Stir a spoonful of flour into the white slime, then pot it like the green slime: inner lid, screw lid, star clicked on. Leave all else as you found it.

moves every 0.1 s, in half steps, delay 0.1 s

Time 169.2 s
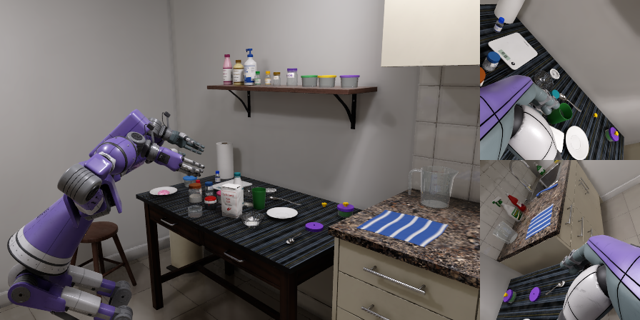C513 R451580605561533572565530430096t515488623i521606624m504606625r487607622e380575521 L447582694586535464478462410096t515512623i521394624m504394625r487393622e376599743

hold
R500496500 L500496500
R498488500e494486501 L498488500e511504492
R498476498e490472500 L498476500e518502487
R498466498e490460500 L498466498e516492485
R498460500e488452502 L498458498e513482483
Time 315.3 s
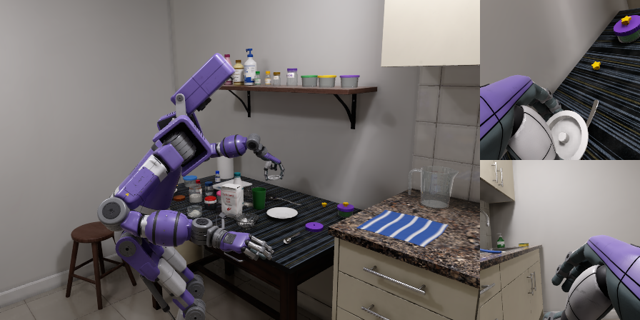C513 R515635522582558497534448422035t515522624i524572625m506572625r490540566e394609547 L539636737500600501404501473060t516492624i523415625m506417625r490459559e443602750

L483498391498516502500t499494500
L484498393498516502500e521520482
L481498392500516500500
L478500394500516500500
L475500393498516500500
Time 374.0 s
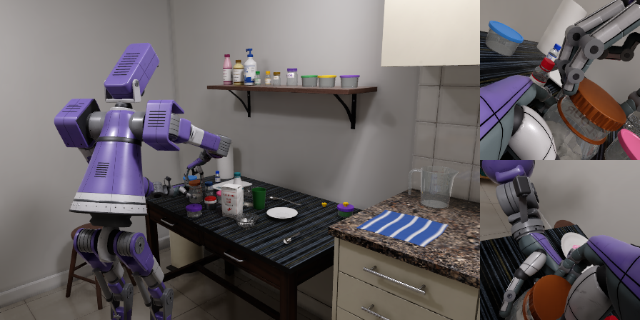C513 R433644757500600500405500530059t515509625i524583625m506582625r490544555e473581683 L433663757592539495495500400075t515498624i524409625m506407625r490460566e336617690

Lt500495500m500505500
Lt500495500i500505500m500505500
Lt500498500i500501500m501500500
Lt500484499i499508500m500507499r500500498
Lt502468496i499515499m500514498r500500497
Lt503458491i499521498m499520496
Li499521498r500500497
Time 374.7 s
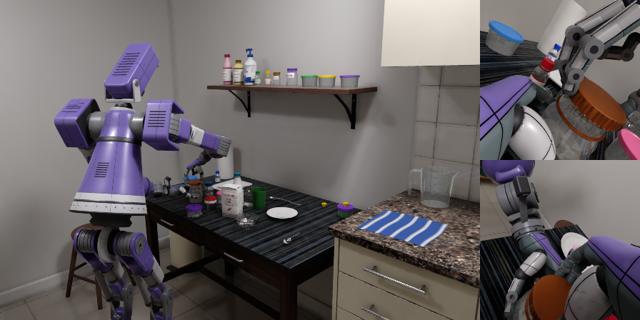C513 R433644757500600500405500530059t515509625i524583625m506582625r490544555e473581683 L433663757592539495495500400064t515492624i524414625m506412625r490460565e336617690

Lt503459490i498524497m500522496r500500497
hold
Lr500500497
hold
R500502500
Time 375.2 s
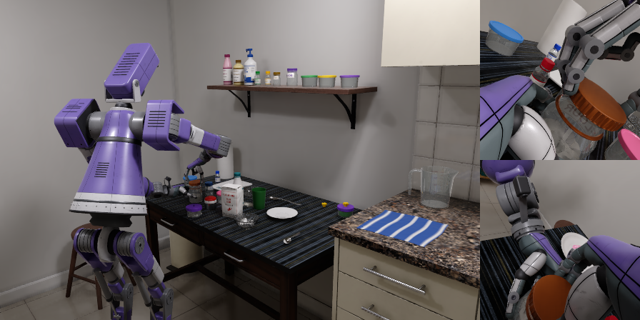C513 R433644757500600500405500530059t515509625i524583625m506582625r490544555e473581683 L433663757592539495495500400062t515490624i524414625m507412625r490459560e336617690

R500510502 Lr500499497
R500518502
R498518502
R500516502 Lr500499499
hold
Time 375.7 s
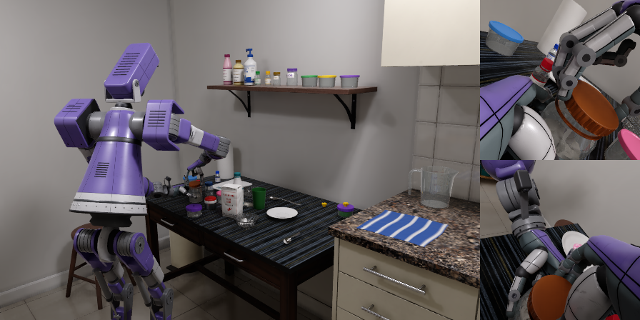C513 R432647757500600500405500530059t516509625i524582625m506582625r490544555e471582684 L433663757592539495495500400062t515490624i524414625m507412625r490459557e336617690

R504512499
hold
hold
R502506500
R502500502
R501500504
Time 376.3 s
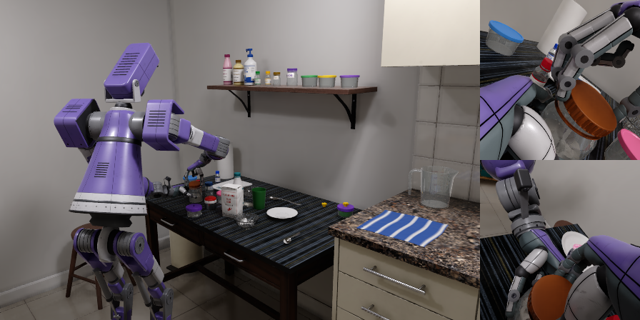C513 R432647757499600501405499530058t516508625i524582625m506581625r490544555e471582684 L433663757592539495495500400062t515490624i524414625m507412625r490458556e336617690

R497502507
R497502505
R498504502
R500506500 Lt503457489i498526497m499524495r500499500
R500506500
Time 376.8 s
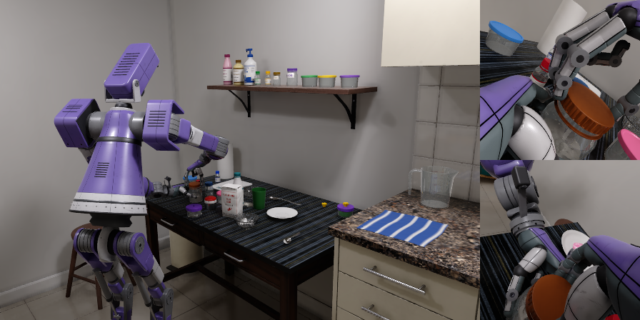C513 R432647758500600500405500530059t516508625i524582625m506582625r490544555e470582685 L433663757592539495495500400062t515490624i524414625m507412625r490458556e336617690

hold
hold
hold
hold
R500506500500518500500t500522497
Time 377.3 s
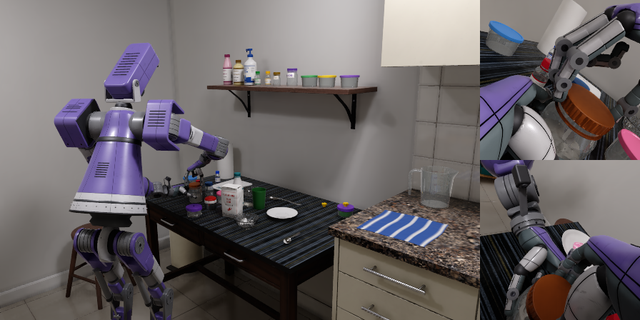C513 R432648758500600500405500530058t516508625i524582625m506581625r490544555e470582685 L433663757592539495495500400062t515490624i524414625m506412625r490457556e336617690

R500506500500538500500t500529495i499486498m500488497
R502508500500554500500t501531495e537496469
R502508500500564500500i498486499m500487498e538490471
R500506500500568500500t503532495i498486499e533496470
R500506500500570500500
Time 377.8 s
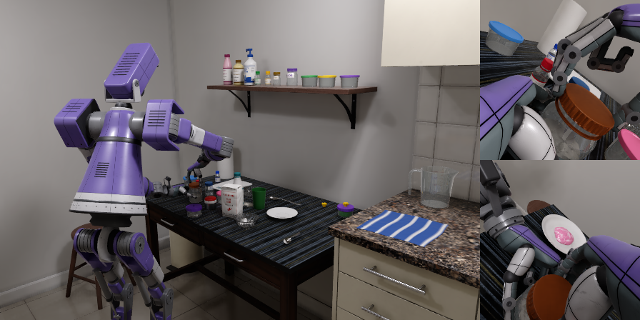C513 R432648758501600500422501562058t514508624i524581625m506581625r490544555e477581679 L433663757592539495495500400062t515490624i524414625m506412625r490457556e336617690

R502508500500572500500
R502508500500576500500
R502508498500580500500
R500508500500586500500
R500508500500594500500t505531495m500487497
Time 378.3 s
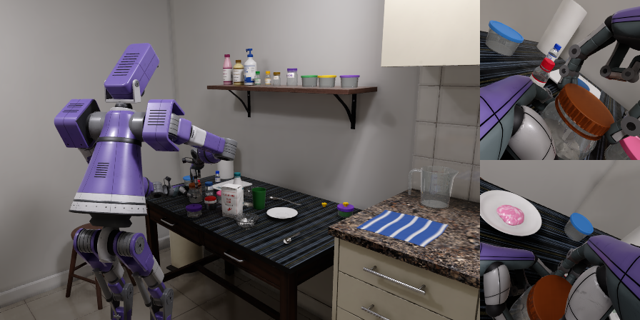C513 R433648758500600499479500598058t514508624i524581625m506581625r490544555e480584674 L433663757592539495495500400062t515490624i524414625m506412625r490457556e336617690

R502506500500596498500
R502506500500596498500
R500508498500598498500e427528537
R500508498500596498500e422520540
R500506498500586498500t506531495i498486498e423514536
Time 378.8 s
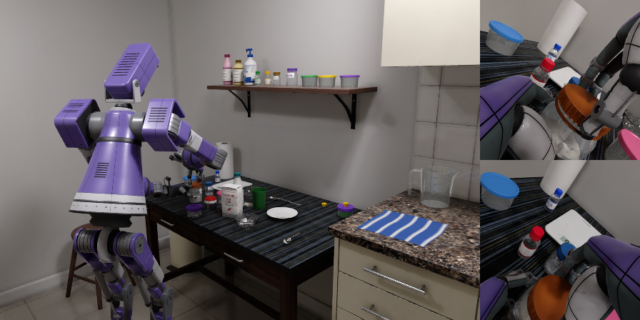C513 R433648758499600500563500578058t514508624i524581625m506581625r490544555e466594680 L433663757592539495495500400062t515490624i524414625m506412625r490457556e336617690

R500506498500574498500
R500506498500560498500
R498506498500546500500
R498506500500526500500
hold
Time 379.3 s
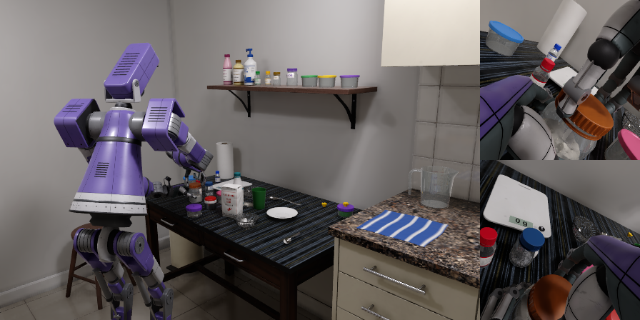C513 R433648758500600501597500526058t515509624i524582625m506582625r490544555e449597687 L433663757592539495495500400062t515490624i524414625m506412625r490457556e336617690

hold
R500500500
hold
hold
hold
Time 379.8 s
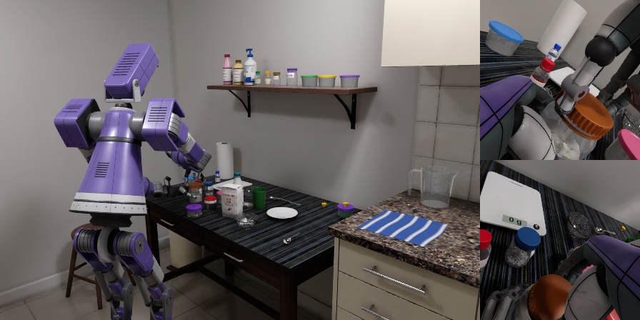C513 R433648758500600500597500522058t515509624i524582625m506582625r490544555e448596688 L433663757592539495495500400062t515490624i523414625m506412625r490457556e336617690

R500500500
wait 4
R500502500t503516499i499492500m500493499
R500506502t499500500i500500501m500499500
Rt500499500i500501500m500501500
Rt501499500i500501500m500501500
Rt501499500i500502499m500502500
Rt501498500i500503500m500503500
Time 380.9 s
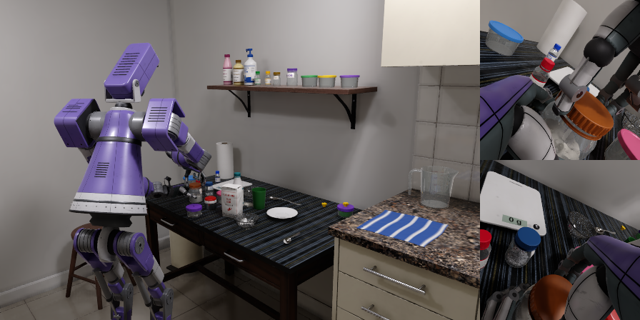C513 R433649758500600500598500522062t515506624i524584626m506584625r490544555e448597688 L433663757592539495495500400062t515490624i524414625m506412625r490457556e336617690

Rt501493500i500508500m500509500r500498504
Rt500493500i500508500m500510500r500499505
Rt500496500m500506500r500499505
Rr500499506
hold
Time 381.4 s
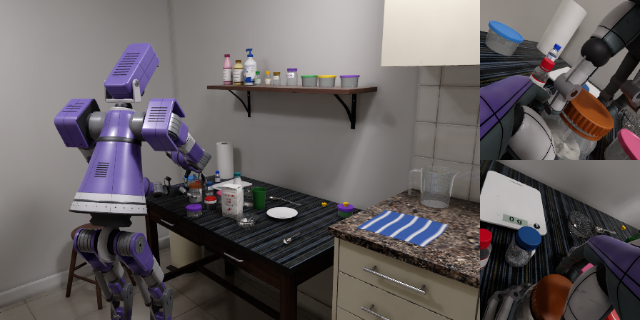C513 R433649758500600500598500522078t515500624i524593625m506594625r490542560e448597688 L433663757592539495495500400062t515490624i524414625m506412625r490457556e336617690

Rr500499504
Rr500499502
hold
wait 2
R500498500500490500500
R500498500498468500500
